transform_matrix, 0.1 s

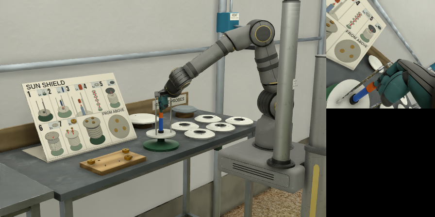R 427 211 987, 27 -13 -96, 86 -42 30, 0, tips 17 37 68, 14 41 105, 5 37 62. Base. Camera -687 1350 1355, 68 -70 -22, -72 -70 0
matrix: 0.441 0.857 0.266 0.427 0.898 -0.422 -0.128 0.211 0.003 0.295 -0.955 0.987; gripper: 0.000; thumb: 0.017 0.037 0.068; index: 0.014 0.041 0.105; middle: 0.005 0.037 0.062
base: 0.000 0.000 0.000

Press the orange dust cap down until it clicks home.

matrix: 0.441 0.858 0.263 0.427 0.898 -0.421 -0.129 0.211 0.000 0.293 -0.956 0.980; index: 0.014 0.040 0.105
